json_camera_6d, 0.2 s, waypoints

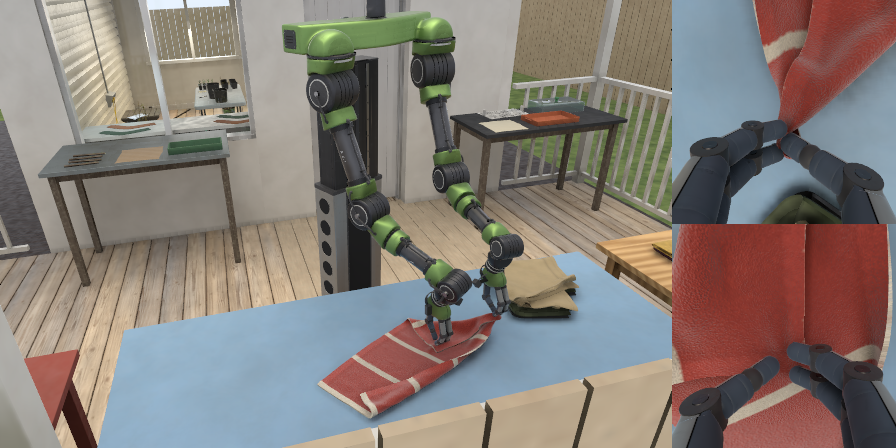R 318 356 1512, 7 92 39, 46 32 -83, 7, tips 0 -13 145, 12 11 146, -12 11 147. L 515 280 1557, 14 98 17, -41 -10 91, 0, tips 0 6 142, 12 -6 144, -12 -6 144. Base. Camera 1857, -4 -89 -45
{"right": {"position": [0.318, 0.356, 1.512], "rotation": [0.884, -0.239, 0.402, 0.463, 0.321, -0.827], "gripper": 0.007, "thumb": [0.000, -0.013, 0.145], "index": [0.012, 0.011, 0.146], "middle": [-0.012, 0.011, 0.147]}, "left": {"position": [0.515, 0.280, 1.557], "rotation": [-0.903, 0.192, -0.384, -0.407, -0.098, 0.908], "gripper": 0.000, "thumb": [0.000, 0.006, 0.142], "index": [0.012, -0.006, 0.144], "middle": [-0.012, -0.006, 0.144]}, "base": [0.000, 0.000, 0.000]}

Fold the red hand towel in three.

{"right": {"position": [0.318, 0.354, 1.511], "rotation": [0.886, -0.241, 0.397, 0.458, 0.314, -0.832], "gripper": 0.011, "thumb": [0.000, -0.014, 0.146], "index": [0.012, 0.014, 0.146], "middle": [-0.012, 0.013, 0.147]}, "left": {"position": [0.515, 0.280, 1.557], "rotation": [-0.903, 0.192, -0.384, -0.407, -0.099, 0.908], "gripper": 0.000, "thumb": [0.000, -0.012, 0.132], "index": [0.012, 0.007, 0.137], "middle": [-0.012, 0.009, 0.138]}, "base": [0.000, 0.000, 0.000]}
